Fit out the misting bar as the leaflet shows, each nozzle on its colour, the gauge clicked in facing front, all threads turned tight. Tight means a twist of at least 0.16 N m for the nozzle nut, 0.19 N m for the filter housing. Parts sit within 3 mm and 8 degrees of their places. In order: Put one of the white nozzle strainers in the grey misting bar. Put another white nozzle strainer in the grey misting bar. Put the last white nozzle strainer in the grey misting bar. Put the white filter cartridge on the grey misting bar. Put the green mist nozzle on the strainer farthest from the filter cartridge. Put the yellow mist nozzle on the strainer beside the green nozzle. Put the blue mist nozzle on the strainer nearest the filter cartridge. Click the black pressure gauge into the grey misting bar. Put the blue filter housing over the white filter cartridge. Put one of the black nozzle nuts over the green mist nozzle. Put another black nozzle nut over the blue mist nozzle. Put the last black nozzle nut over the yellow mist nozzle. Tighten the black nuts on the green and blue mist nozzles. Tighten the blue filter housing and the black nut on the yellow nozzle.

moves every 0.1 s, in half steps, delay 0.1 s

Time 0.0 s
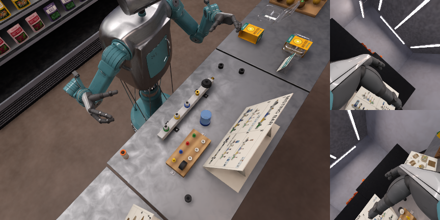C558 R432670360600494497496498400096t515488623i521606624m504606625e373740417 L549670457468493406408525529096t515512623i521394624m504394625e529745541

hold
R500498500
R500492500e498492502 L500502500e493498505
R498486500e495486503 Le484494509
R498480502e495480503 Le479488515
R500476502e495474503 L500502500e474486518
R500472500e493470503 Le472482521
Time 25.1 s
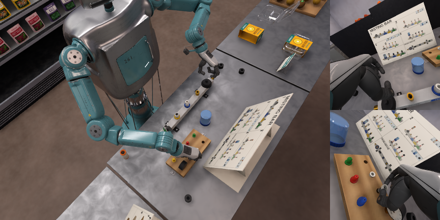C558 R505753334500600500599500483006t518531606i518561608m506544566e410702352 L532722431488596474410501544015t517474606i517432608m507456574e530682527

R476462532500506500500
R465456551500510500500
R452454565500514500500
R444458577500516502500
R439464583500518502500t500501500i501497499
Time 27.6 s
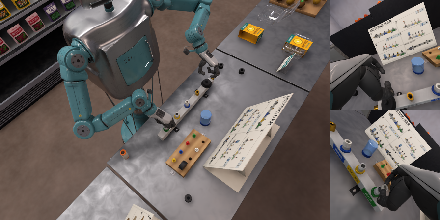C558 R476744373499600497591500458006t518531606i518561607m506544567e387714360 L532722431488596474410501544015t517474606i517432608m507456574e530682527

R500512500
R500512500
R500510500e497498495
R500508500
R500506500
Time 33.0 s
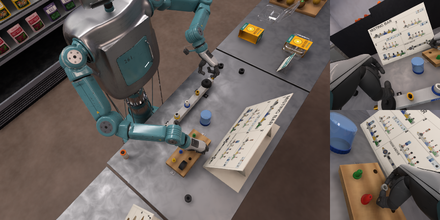C558 R513760345500600500599500483008t517530606i518563607m506544574e419704358 L532722431488596474410501544015t517474606i517432608m507456574e530683527

Rt500498500i499500500
Rt500500499i500499499m500500499
Rt500503498i501497498m500500497
R500502500
Rt500504499i500496499m500500497
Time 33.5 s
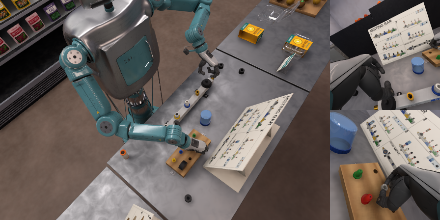C558 R513760345500600500599500483007t518530606i518561607m506544572e419704358 L532722431488596474410501544015t517474606i517432608m507456574e530683527

Rm500500497
Rm500500497
R500500500i501496499m500500497
R500494500m500500497
R500486500
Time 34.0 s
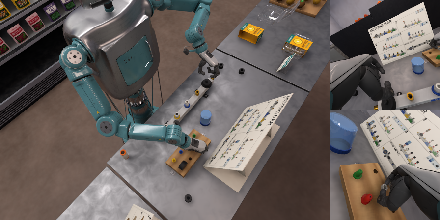C558 R513760345500600500599500483006t518532606i518561607m506544567e419704358 L532722431488596474410501544015t517474606i517432608m507456574e530683527

R502478500m500500497
R500474500
R500474498
R500474500m500501498
R497472506
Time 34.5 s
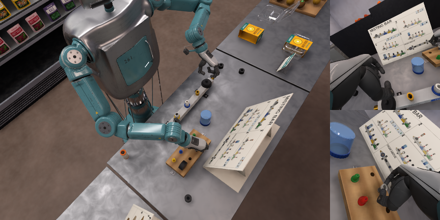C558 R513754345500600500599500483005t518532606i518561608m506544564e418703357 L532722431488596474410501544015t517474606i517432608m507456574e530683527

R493470515500502500500
R484464532e479500490
R474456552500504500500e473504491
R463454571500506500500
R456458586500508500500
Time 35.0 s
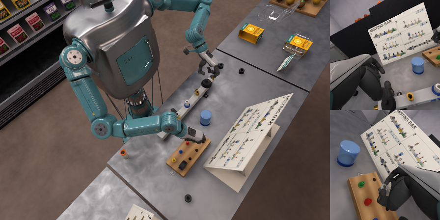C558 R509744353500600500598500481006t518532606i518561608m506545563e414703355 L532722431488596474410501544015t517474606i517432608m507456574e530683527

R453464593500508500500
R452470597502510502500
R452482599502510502500
R454492597500508500500
R458504586500506500500
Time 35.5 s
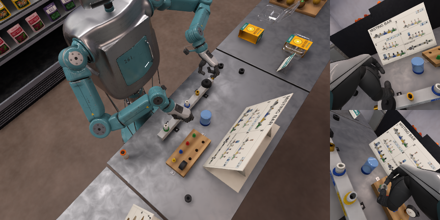C558 R496736379500600500596500472006t518532606i518561608m506545563e408710359 L532722431488596474410501544015t517474606i517432608m507456574e530683527

R468516567
R481524539
R493524515
R497516504
hold
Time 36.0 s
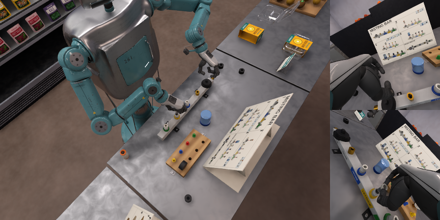C558 R490741391500600500596500470006t518532606i518561608m506545563e405715366 L532722431488596474410501544015t517474606i517432608m507456574e530683527

hold
hold
R500502498502502500500
R501506496502502498500
R498510498503500496500
R498512498
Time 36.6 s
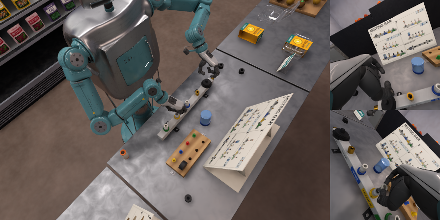C558 R490742390501600501595499470006t518532606i518561608m506545563e404716366 L532722431488596474410501544015t517474606i517432608m507456574e530683527

R500510500
R502510500
R502512502
R500512500
R500510500e497498495
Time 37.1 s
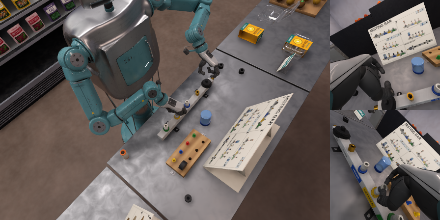C558 R490745390502600501595499470006t518532606i518561608m506545563e403716366 L532722431488596474410501544015t517474606i517432608m507456574e530683527

R500510500
R500510500
R500512500
R500510500
R500506500
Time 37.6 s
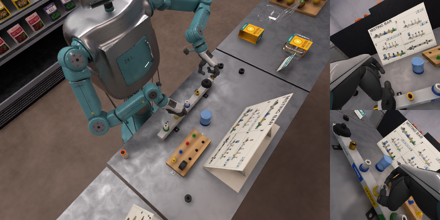C558 R490748390502600502595499470006t518532606i518561608m506545563e402716366 L532722431488596474410501544015t517474606i517432608m507456574e530683527

R500504500i500495497
hold
hold
R500504500500502500500t500501500i500497499
Rt500500501i500500501
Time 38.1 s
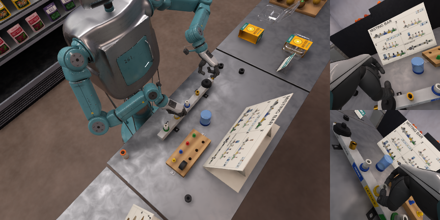C558 R490748391502600502595499470006t518532606i518561607m506545563e401717366 L532722431488596474410501544015t517474606i517432608m507456574e530683527

Rt500499500i500501500
Rt500498500i500502500
Rt500497500i500502499
R500502500t500496501i500503500
Rt499493501i499505500m500499504
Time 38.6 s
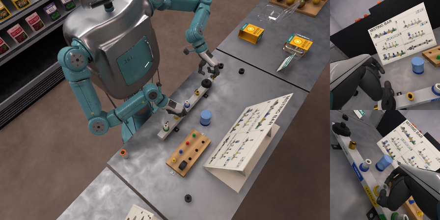C558 R490748390502600501595498469009t518530605i518563607m506545563e401717367 L532722431488596474410501544015t517474606i517432608m507456574e530683527

Rm500499506
Rt500498500m500500507
Rm500500506
Ri500501500m500500505
Rm500500504
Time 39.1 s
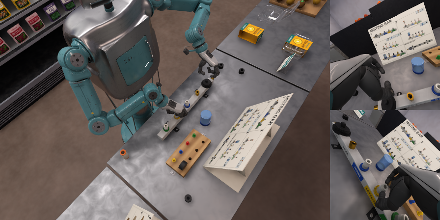C558 R490748391502600501595499469016t517525606i517568608m506544571e401717367 L532722431488596474410501544015t517474606i517432608m507456574e530683527

hold
hold
R500494500
R500484500
R500468500
R500454500
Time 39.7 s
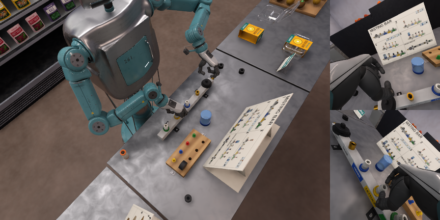C558 R490747391502600501595499469016t517525606i517569608m506544574e402717366 L532722431488596474410501544015t517474606i517432608m507456574e530683527

R500450498
R500454498
R500468500
hold
hold
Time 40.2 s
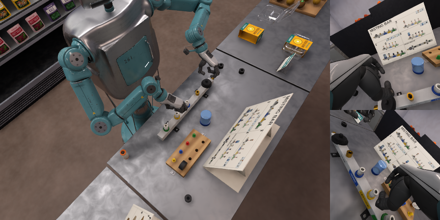C558 R490736390502600502595498469016t517525606i517569608m506544574e406715365 L532722431488596474410501544015t517474606i517432608m507456574e530683527

hold
Ri500500501
Rt501497506i499505508
Rt501486515i498518516
Rt500473517i498530515
Rt500469510i500529506
Rt499478502
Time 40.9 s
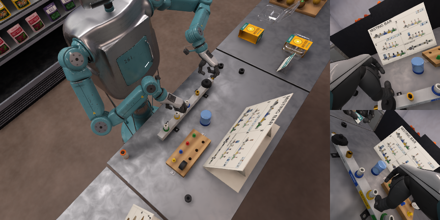C558 R490735390502600501595499469040t518511621i515588624m506544574e406715365 L532722431488596474410501544015t517474606i517432608m507456574e530683527

Rt498489499
Rt497495499
Ri500501500
R496500499502500498500t499507501i499491502 L503500505498498500500
R481500491517506495500t500511501i500485502 L519502522493488503500
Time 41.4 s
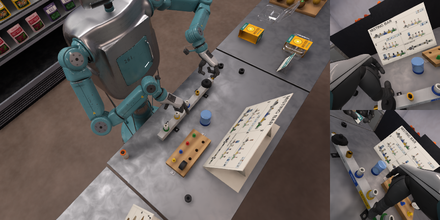C558 R490735390502600502595498469071t515488623i516605624m506544574e406715365 L532722431489596473410501544015t517474606i517432608m507456574e530683527

R467500482536512492500t500512501i500484501 L535502543489476506500
R460500475547520486500t500512500i500488500 L543502556485468505500
R460500464552528481500t500512500i500488500 L544504559483464505500
R456504452551536479500t500512500i500488500e382494499 L540504552485470505500
R448510438546542480500t500512500i500495500e377486508 L530502538489480502500
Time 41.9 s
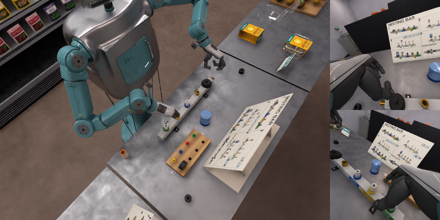C558 R482735385517592536588502453040t515507624i515582625m506544574e387716363 L542722443493591460402501520015t517474606i517432608m507456574e526675540

R435514430536546482500t500499500e374480520 L515500519496490501500
R424516427527546485500t500503500i500495500m500500499e377472527 L505500505
R417516430516542489500t500499500i500498500m500500501e387466531
R414516436509538494500t500504500e398462537
R411512441505534495500t500501500i500499500m500500501e409458543
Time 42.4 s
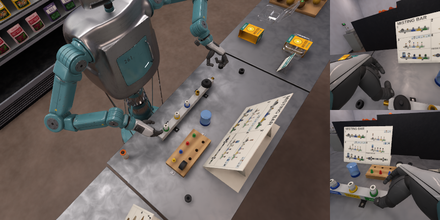C558 R464738367547576545564507423031t515514625i515576625m506544574e355709368 L545723447494590456401500514015t517474606i517432608m507456574e524671544

R408510445500532498500t500505499i500494499m500500498
R405508451498530500500t500501500i500499500m500500499
R404504455496528501500t500502500i500502500
R403502454495526503500m500500501
R402500456493524505500
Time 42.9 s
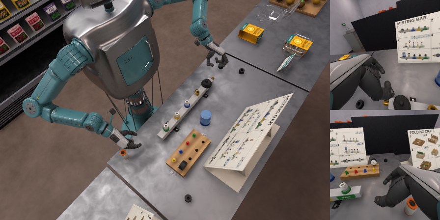C558 R439739352559575530540505409027t515517624i515575625m506544574e333697381 L545723447494590456401501514015t517474606i517432608m507456574e524671544

R402500458493522505500
R406500459491520505500
R423506464493516505500
R446514472495510505500
R476520486497506504500 L500500500
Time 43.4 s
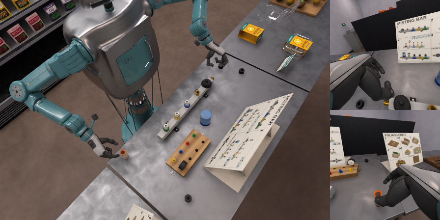C558 R416740341560578515524501403027t515517624i515576625m506544574e322685394 L545723447494590456401501514015t517474606i517432608m507456574e524671544

R500518498
R508512501
hold
hold
hold
R506506503
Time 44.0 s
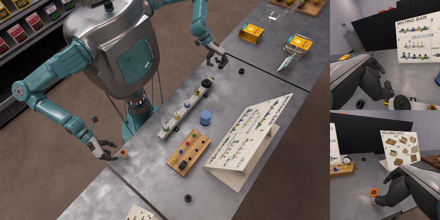C558 R415743340560579514522500402027t515517624i515576625m506544574e322686396 L545722447494590456401501514015t517474606i517432608m507456574e524671544

R511514504
R513520504
R515522505
R515524505
R515522505500500498500
